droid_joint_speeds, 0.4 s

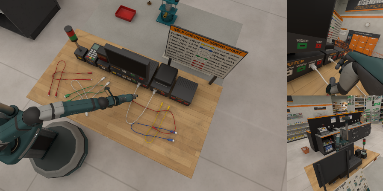R joints -46 56 64 -1 33, 611 611 929, 8 55 -83, 91 31 29, 18, tips 17 23 106, 17 68 107, 6 43 74. Torso joints 570. Base. Camera 864 254 2088, -14 32 -94, 91 41 0

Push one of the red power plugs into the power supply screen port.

[-0.01, 0.04, -0.12, 0.19, -0.70, 0.85, 0.002, 0.010, 0.001, 0.000, -0.002, 0.003, 0.001, -0.001, 0.004, 0.000, 0.000, 0.000, 0.000]
